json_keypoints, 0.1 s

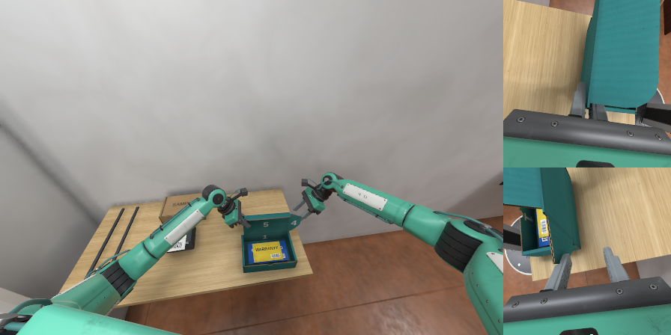R 643 -112 140, -21 53 -82, 96 25 -9, 50. L 550 102 146, 7 -58 -81, -97 -23 8, 6. Base. Head 10 39. Camera 142 15 796, 76 13 -63, 17 -99 0
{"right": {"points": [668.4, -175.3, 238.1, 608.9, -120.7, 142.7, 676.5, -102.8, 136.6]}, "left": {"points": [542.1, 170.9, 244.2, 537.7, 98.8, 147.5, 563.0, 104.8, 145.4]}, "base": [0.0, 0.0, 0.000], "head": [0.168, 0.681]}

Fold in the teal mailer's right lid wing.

{"right": {"points": [642.6, -173.4, 240.0, 581.6, -118.9, 144.9, 652.1, -100.3, 138.5]}, "left": {"points": [541.2, 169.8, 244.7, 538.0, 98.1, 147.6, 562.2, 103.9, 145.8]}, "base": [0.0, 0.1, 0.001], "head": [0.168, 0.683]}
